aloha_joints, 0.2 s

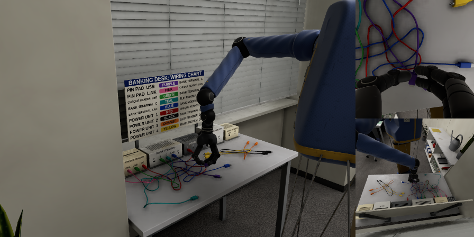R joints 90 38 -125 115 -54 -14 -66, 607 -187 54, 1 6 -100, -67 -74 -5, 7, tips 0 -19 159, 15 9 161, -15 12 162. Torso joints 856. Camera 118 1081 721, 44 -85 -29, -89 -45 -2
[1.577, 0.670, -2.185, 2.010, -0.944, -0.237, -1.157, 0.05, 0.000, -0.019, 0.159, 0.015, 0.009, 0.161, -0.015, 0.012, 0.162, 0.856]

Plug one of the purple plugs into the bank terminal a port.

[1.559, 0.680, -2.176, 2.037, -0.984, -0.238, -1.441, 0.00, 0.000, -0.002, 0.149, 0.015, -0.004, 0.153, -0.015, -0.005, 0.152, 0.860]
